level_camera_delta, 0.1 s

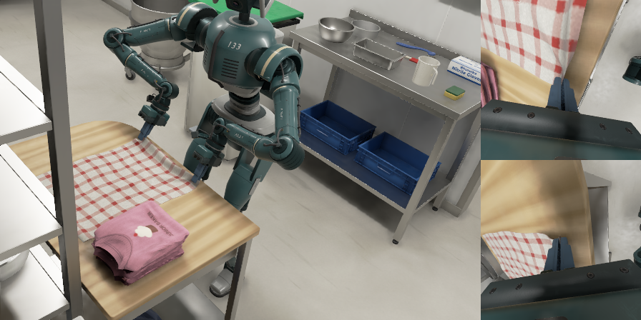R -227 1068 1569, -40 86 -32, 63 51 59, 2. L -4 1068 1347, -36 87 -34, 62 50 60, 3. Base. Camera 1892, 8 58 81, 99 -14 0

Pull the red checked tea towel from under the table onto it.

R501500501501500500498 L501500501501500500497
